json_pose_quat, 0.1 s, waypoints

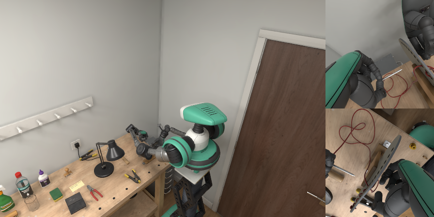R 419 26 160, 18 91 -37, -1 -38 -93, 7, tips 17 31 106, 18 63 108, 7 44 74, -10 40 66, -21 39 59. L 533 14 159, -15 -8 -98, 1 100 -9, 0, tips 17 -38 106, 19 -51 108, 7 -45 63, -10 -43 56, -22 -41 51. Base. Camera -566 968 1406, 58 -62 -52, -72 -70 3
{"right": {"position": [0.419, 0.026, 0.160], "rotation": [0.555, -0.827, 0.054, -0.072], "gripper": 0.007, "thumb": [0.017, 0.031, 0.106], "index": [0.018, 0.063, 0.108], "middle": [0.007, 0.044, 0.074], "ring": [-0.010, 0.040, 0.066], "little": [-0.021, 0.039, 0.059]}, "left": {"position": [0.533, 0.014, 0.159], "rotation": [0.077, -0.009, -0.996, 0.042], "gripper": 0.000, "thumb": [0.017, -0.038, 0.106], "index": [0.019, -0.051, 0.108], "middle": [0.007, -0.045, 0.063], "ring": [-0.010, -0.043, 0.056], "little": [-0.022, -0.041, 0.051]}, "base": [0.000, 0.000, 0.000]}

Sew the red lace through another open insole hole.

{"right": {"rotation": [0.557, -0.826, 0.051, -0.071], "index": [0.018, 0.062, 0.108], "middle": [0.007, 0.044, 0.073], "ring": [-0.010, 0.039, 0.065], "little": [-0.021, 0.039, 0.060]}, "left": {"position": [0.519, 0.015, 0.159], "thumb": [0.020, -0.052, 0.099], "index": [0.023, -0.035, 0.093], "little": [-0.021, -0.041, 0.051]}}
